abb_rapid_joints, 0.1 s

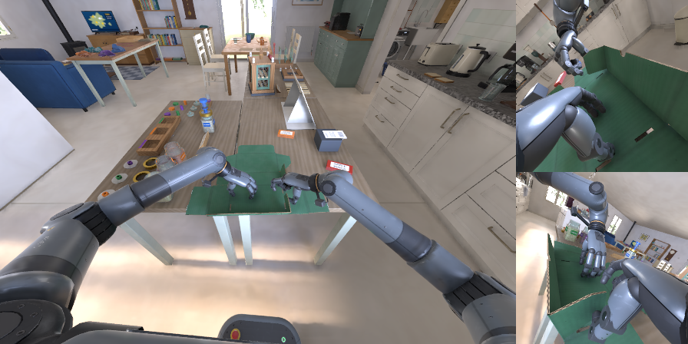R joints 24 46 -36 108 77 -43 -17, 547 -59 877, 1 39 -92, 55 77 33, 33, tips 17 12 110, 27 80 112, 6 44 75, -13 40 67. L joints 43 46 -49 92 90 -62 -50, 564 103 838, 1 -1 -100, -5 100 -1, 58, tips 13 -10 123, 27 -84 125, 6 -86 124, -16 -86 121. Torso joints 664. Base. Head 4 45. Camera 126 4 1421, 70 5 -71, 7 -100 0
T_ROB_R: MoveAbsJ [23.8,46.2,-36.3,108.1,77.4,-43.5,-17.1], vmax, fine, tool0;
T_ROB_R: g_MoveTo 33.0;
T_ROB_R: Set_thumb [16.8,12.3,110.4];
T_ROB_R: Set_index [26.9,79.6,111.7];
T_ROB_R: Set_middle [5.6,44.0,75.0];
T_ROB_R: Set_ring [-13.1,40.4,66.8];
T_ROB_L: MoveAbsJ [42.8,46.4,-48.9,91.6,89.7,-62.5,-49.8], vmax, fine, tool0;
T_ROB_L: g_MoveTo 58.4;
T_ROB_L: Set_thumb [13.4,-9.8,122.8];
T_ROB_L: Set_index [26.9,-83.5,124.7];
T_ROB_L: Set_middle [5.6,-85.9,124.3];
T_ROB_L: Set_ring [-16.1,-86.1,120.8];
Set_torso [663.8];
Set_base [0.0,0.0,0.0];
Set_head [3.9,45.4];

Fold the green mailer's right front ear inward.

T_ROB_R: MoveAbsJ [25.4,43.8,-38.5,107.7,75.7,-43.8,-16.2], vmax, fine, tool0;
T_ROB_R: g_MoveTo 32.5;
T_ROB_R: Set_thumb [17.0,12.8,110.2];
T_ROB_R: Set_index [27.2,79.7,111.7];
T_ROB_R: Set_middle [5.6,44.0,75.1];
T_ROB_R: Set_ring [-13.2,40.4,66.4];
T_ROB_L: MoveAbsJ [41.5,45.4,-49.3,89.4,90.4,-61.6,-52.0], vmax, fine, tool0;
T_ROB_L: g_MoveTo 61.3;
T_ROB_L: Set_thumb [17.3,-8.1,123.7];
T_ROB_L: Set_index [27.0,-85.2,125.2];
T_ROB_L: Set_middle [5.6,-86.2,124.3];
T_ROB_L: Set_ring [-15.8,-85.8,120.8];
Set_torso [662.6];
Set_head [3.9,45.5];
